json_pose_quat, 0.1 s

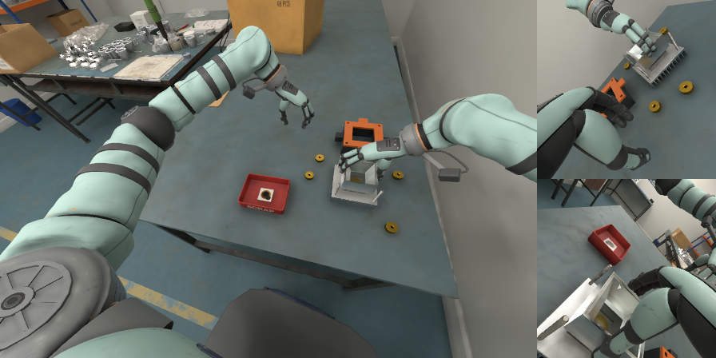R 532 -46 75, -1 13 -99, -8 99 13, 76, tips 13 -9 104, 18 79 105, 3 80 105. L 629 152 115, 0 0 -100, -9 100 0, 40, tips 13 -13 104, 18 -66 106, 4 -66 105. Base. Camera 216 32 464, 49 29 -83, 36 -92 -11
{"right": {"position": [0.532, -0.046, 0.075], "rotation": [0.005, 0.040, -0.997, -0.066], "gripper": 0.076, "thumb": [0.013, -0.009, 0.104], "index": [0.018, 0.079, 0.105], "middle": [0.003, 0.080, 0.105]}, "left": {"position": [0.629, 0.152, 0.115], "rotation": [0.001, -0.046, 0.999, 0.000], "gripper": 0.040, "thumb": [0.013, -0.013, 0.104], "index": [0.018, -0.066, 0.106], "middle": [0.004, -0.066, 0.105]}, "base": [0.000, 0.000, 0.000]}

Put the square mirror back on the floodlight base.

{"right": {"position": [0.532, -0.046, 0.067], "rotation": [0.004, 0.040, -0.997, -0.066], "gripper": 0.060, "thumb": [0.013, 0.008, 0.107], "index": [0.018, 0.068, 0.106], "middle": [0.003, 0.072, 0.105]}, "left": {"gripper": 0.041, "middle": [0.004, -0.065, 0.105]}}
